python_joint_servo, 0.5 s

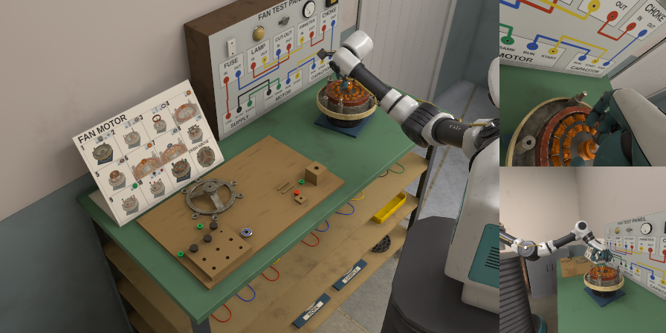R joints 43 44 64 10 -82 37, 502 -671 160, -2 0 -100, 50 -87 -1, 25, tips 16 19 106, 16 75 107, 6 44 74, -10 40 67, -21 39 60. Torso joints 345. Base. Camera 137 744 1098, 34 -66 -67, -91 -42 -4
arm.servo_j([0.758, 0.771, 1.110, 0.174, -1.434, 0.653])
arm.gripper.move(0.025)
arm.move_thumb(0.016, 0.019, 0.106)
arm.move_index(0.016, 0.075, 0.107)
arm.move_middle(0.006, 0.044, 0.074)
arm.move_ring(-0.010, 0.040, 0.067)
arm.move_little(-0.021, 0.039, 0.060)
torso.move(0.345)
base.move(0.000, 0.000, 0.000)

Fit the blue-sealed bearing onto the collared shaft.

arm.servo_j([0.757, 0.773, 1.110, 0.177, -1.434, 0.653])
arm.move_ring(-0.010, 0.041, 0.066)
base.move(0.034, 0.117, 0.174)
